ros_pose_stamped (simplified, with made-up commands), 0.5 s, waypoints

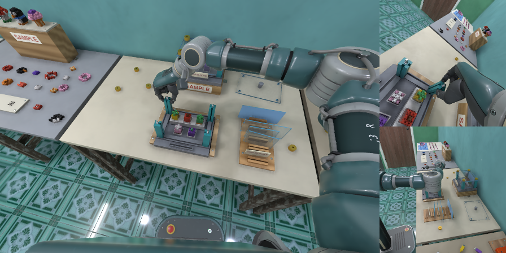R 530 102 95, 1 1 -100, 18 98 1, 9, tips 16 29 124, 15 61 126, 7 45 63, -10 43 56, -22 42 51. Base. Head 2 57. Camera 124 0 541, 55 2 -84, 4 -100 0
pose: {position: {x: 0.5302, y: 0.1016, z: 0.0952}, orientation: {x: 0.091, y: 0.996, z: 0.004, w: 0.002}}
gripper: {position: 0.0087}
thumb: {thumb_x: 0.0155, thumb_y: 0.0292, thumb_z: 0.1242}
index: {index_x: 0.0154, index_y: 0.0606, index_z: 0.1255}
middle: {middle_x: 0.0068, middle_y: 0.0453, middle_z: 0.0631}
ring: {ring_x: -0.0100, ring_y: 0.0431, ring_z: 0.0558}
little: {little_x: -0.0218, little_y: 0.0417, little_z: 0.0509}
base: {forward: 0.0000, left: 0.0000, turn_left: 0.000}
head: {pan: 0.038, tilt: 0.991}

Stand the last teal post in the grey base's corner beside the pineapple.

pose: {position: {x: 0.5302, y: 0.1014, z: 0.0950}, orientation: {x: 0.091, y: 0.996, z: 0.003, w: 0.002}}
gripper: {position: 0.0188}
thumb: {thumb_x: 0.0154, thumb_y: 0.0213, thumb_z: 0.1243}
index: {index_x: 0.0154, index_y: 0.0697, index_z: 0.1258}
middle: {middle_x: 0.0068, middle_y: 0.0453, middle_z: 0.0651}
ring: {ring_x: -0.0100, ring_y: 0.0421, ring_z: 0.0568}
little: {little_x: -0.0214, little_y: 0.0415, little_z: 0.0511}
base: {forward: 0.0000, left: 0.0001, turn_left: 0.000}
head: {pan: 0.036, tilt: 0.991}
